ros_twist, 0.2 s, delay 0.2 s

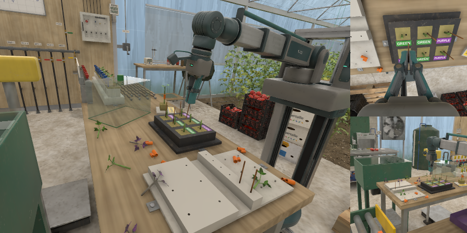R 767 56 1021, 8 -9 -99, -1 -100 9, 2. Camera 1099 543 1174, -46 -81 -35, -88 47 7

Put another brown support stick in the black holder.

twist: {linear: {x: -0.067, y: -0.062, z: -0.042}, angular: {x: 0.19, y: 0.16, z: 0.00}}
gripper: {position: 0.000}
